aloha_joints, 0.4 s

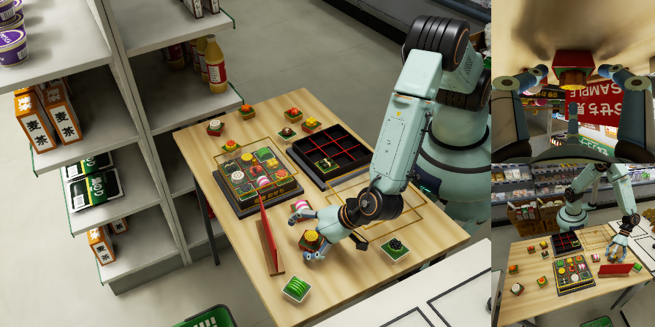R joints -26 33 105 -69 48 74, 516 93 43, 41 -51 -76, 91 24 34, 85, tips 0 -51 147, 44 25 147, -44 25 146. Torso joints 227. Base. Camera 865 678 927, -25 -70 -67, -91 41 -10
[-0.461, 0.584, 1.830, -1.210, 0.836, 1.284, 0.60, 0.000, -0.051, 0.147, 0.044, 0.025, 0.147, -0.044, 0.025, 0.146, 0.227, 0.000, 0.000, 0.000]

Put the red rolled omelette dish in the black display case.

[-0.441, 0.525, 1.821, -1.063, 0.800, 1.127, 0.61, 0.000, -0.052, 0.147, 0.045, 0.026, 0.147, -0.044, 0.025, 0.147, 0.227, 0.000, 0.000, 0.000]
